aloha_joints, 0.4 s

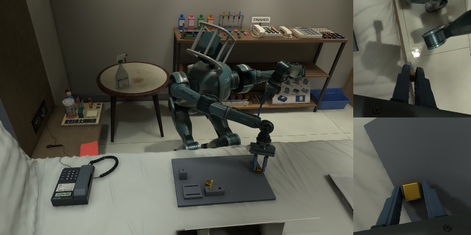R joints 103 -7 -113 53 86 -77 -90, 622 7 618, 42 -24 -88, -49 -87 0, 32. L joints 118 46 -83 104 131 -104 -57, 355 153 816, -16 -20 -97, -81 59 1, 9. Torso joints 15. Base. Camera 1313 -693 1547, -76 29 -59, 33 94 4
[2.063, 0.798, -1.441, 1.809, 2.287, -1.814, -1.003, 0.08, 1.796, -0.115, -1.974, 0.931, 1.502, -1.352, -1.571, 0.29, 0.015, 0.000, 0.000, 0.000]

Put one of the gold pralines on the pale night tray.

[2.063, 0.798, -1.441, 1.809, 2.287, -1.814, -1.003, 0.07, 1.793, -0.113, -1.975, 0.935, 1.498, -1.347, -1.571, 0.29, 0.015, 0.000, 0.000, 0.000]
